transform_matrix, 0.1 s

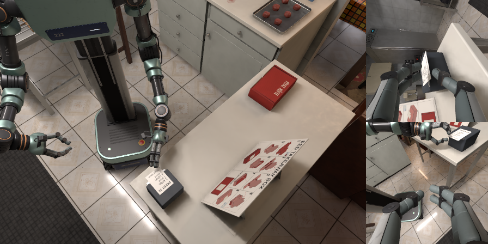R 460 -154 1001, -5 75 -66, 99 -6 -14, 10, tips 0 -14 145, 12 13 147, -12 13 147. L 591 193 926, 91 -34 -26, -24 9 -97, 20, tips 0 19 145, 12 -18 146, -12 -19 146. Base. Camera 1014 205 2024, -48 12 -87, 23 97 1
right matrix: 0.144 0.988 -0.048 0.460 0.660 -0.060 0.749 -0.154 0.737 -0.140 -0.661 1.001; gripper: 0.010; thumb: 0.000 -0.014 0.145; index: 0.012 0.013 0.147; middle: -0.012 0.013 0.147
left matrix: -0.350 -0.240 0.906 0.591 -0.937 0.088 -0.338 0.193 0.001 -0.967 -0.256 0.926; gripper: 0.020; thumb: 0.000 0.019 0.145; index: 0.012 -0.018 0.146; middle: -0.012 -0.019 0.146
base: 0.000 0.000 0.000

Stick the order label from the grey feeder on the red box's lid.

right thumb: 0.000 -0.014 0.146
left matrix: -0.350 -0.243 0.905 0.607 -0.937 0.090 -0.338 0.186 0.001 -0.966 -0.259 0.921; gripper: 0.021; thumb: 0.000 0.020 0.145; index: 0.012 -0.019 0.147; middle: -0.012 -0.018 0.146
